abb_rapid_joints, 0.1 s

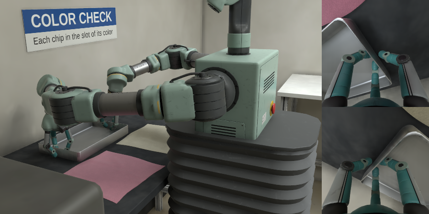R joints 93 26 -104 86 -134 89 128, 625 -160 26, 31 -13 -94, 2 99 -13, 19, tips 0 -18 146, 15 9 146, -14 9 146. L joints 84 20 -84 62 -132 109 96, 627 153 25, 0 0 -100, 0 100 0, 20, tips 0 18 147, 15 -9 146, -15 -9 146. Torso joints 340. Base. Camera -242 976 522, 46 -84 -28, -88 -47 -2
T_ROB_R: MoveAbsJ [92.5,25.5,-104.3,85.8,-133.6,89.5,128.1], vmax, fine, tool0;
T_ROB_R: g_MoveTo 18.6;
T_ROB_R: Set_thumb [0.0,-17.8,146.5];
T_ROB_R: Set_index [14.5,9.0,146.4];
T_ROB_R: Set_middle [-14.4,8.9,146.3];
T_ROB_L: MoveAbsJ [83.7,19.9,-84.4,61.5,-132.5,109.4,96.0], vmax, fine, tool0;
T_ROB_L: g_MoveTo 19.6;
T_ROB_L: Set_thumb [0.0,17.5,146.6];
T_ROB_L: Set_index [15.1,-9.4,146.0];
T_ROB_L: Set_middle [-15.4,-9.4,146.0];
Set_torso [340.3];
Set_base [0.0,0.0,0.0];

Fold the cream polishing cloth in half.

T_ROB_R: MoveAbsJ [93.0,25.6,-104.2,85.9,-133.3,89.9,127.8], vmax, fine, tool0;
T_ROB_R: g_MoveTo 19.1;
T_ROB_R: Set_thumb [0.0,-18.1,145.9];
T_ROB_R: Set_index [14.7,9.6,146.0];
T_ROB_R: Set_middle [-14.8,8.8,146.9];
T_ROB_L: MoveAbsJ [84.2,19.9,-84.5,61.4,-132.3,109.9,95.7], vmax, fine, tool0;
T_ROB_L: Set_thumb [0.0,17.3,146.7];
T_ROB_L: Set_index [15.3,-9.5,145.9];
T_ROB_L: Set_middle [-15.4,-8.7,146.4];
Set_base [0.0,0.1,0.0];
